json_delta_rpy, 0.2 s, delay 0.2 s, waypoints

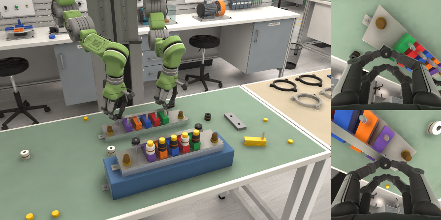R 455 -39 80, -10 -11 -99, 75 -66 0, 19, tips 18 -18 146, 18 17 146, -18 5 145, -18 -5 146. L 412 173 81, -11 -11 -99, 71 -70 0, 19, tips 20 18 146, 18 -17 146, -18 -4 146, -18 6 146. Base. Camera 1433 -18 680, -84 16 -52, 19 98 0

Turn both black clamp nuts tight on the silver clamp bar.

{"right": {"position": {"x": -0.4, "y": -0.1, "z": 0.4}, "rotation": {"roll": 0.2, "pitch": 0.0, "yaw": 0.0}, "grip": 0.20, "thumb": {"thumb_x": -0.1, "thumb_y": -5.0, "thumb_z": -0.2}, "index": {"index_x": 0.0, "index_y": 4.7, "index_z": 0.0}, "middle": {"middle_x": 0.0, "middle_y": 5.2, "middle_z": 0.2}, "ring": {"ring_x": 0.0, "ring_y": -5.4, "ring_z": 0.2}}, "left": {"position": {"x": 1.7, "y": 2.3, "z": 0.8}, "rotation": {"roll": 0.4, "pitch": -0.5, "yaw": -0.6}, "grip": 0.20, "thumb": {"thumb_x": -0.2, "thumb_y": 4.9, "thumb_z": -0.4}, "index": {"index_x": 0.0, "index_y": -5.1, "index_z": 0.1}, "middle": {"middle_x": 0.0, "middle_y": -5.3, "middle_z": -0.3}, "ring": {"ring_x": 0.0, "ring_y": 5.3, "ring_z": -0.3}}, "base": {"forward": -0.3, "left": -0.5, "turn_left": 0.0}}
